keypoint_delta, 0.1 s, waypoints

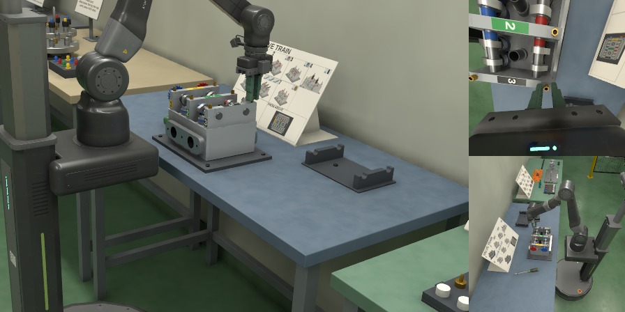R 81 506 1800, 0 100 0, 67 0 74, 17. Base. Camera 695, 2 36 93, 100 -5 0

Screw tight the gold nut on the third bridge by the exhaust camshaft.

R499501500523500490477499509 B500500500
